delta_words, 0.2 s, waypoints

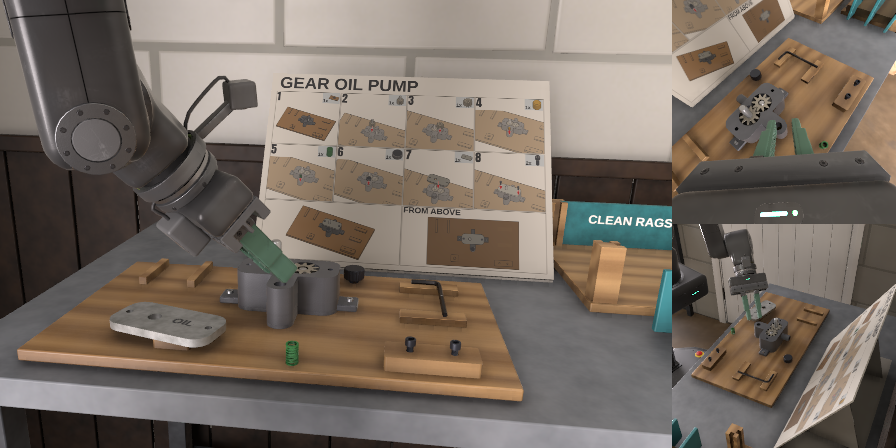R -56 185 516, 56 72 41, 59 0 -81, 22. Camera 272, 1 27 96, 100 -3 0

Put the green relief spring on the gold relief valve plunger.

R right 10 down 6 near 44 tipnear 1 tipleft 1 open 5
